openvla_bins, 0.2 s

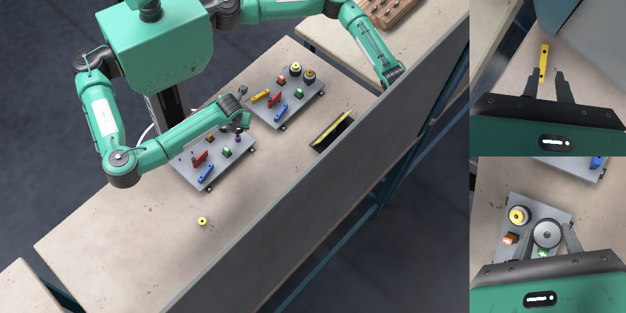R 9 -106 1685, 13 21 97, 97 20 -17, 49. L 586 -142 1728, 31 52 80, -31 85 -43, 28. Camera 2420, -6 -48 -88

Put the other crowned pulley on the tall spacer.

128 128 128 128 128 128 102 139 132 137 127 127 127 64
